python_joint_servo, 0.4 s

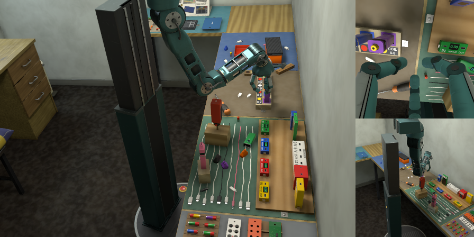R joints -49 13 99 20 -75 148, 341 354 156, 4 2 -100, -14 -99 -3, 31, tips 0 -24 152, 20 12 153, -21 12 153. Torso joints 811. Base. Camera 725 -1085 1148, -41 68 -61, 89 45 -10
arm.servo_j([-0.859, 0.232, 1.722, 0.351, -1.315, 2.582])
arm.gripper.move(0.031)
arm.move_thumb(0.000, -0.024, 0.152)
arm.move_index(0.020, 0.012, 0.153)
arm.move_middle(-0.021, 0.012, 0.153)
torso.move(0.811)
base.move(0.000, 0.000, 0.000)

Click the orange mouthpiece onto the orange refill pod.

arm.servo_j([-0.648, 0.039, 1.881, 0.437, -1.354, 2.449])
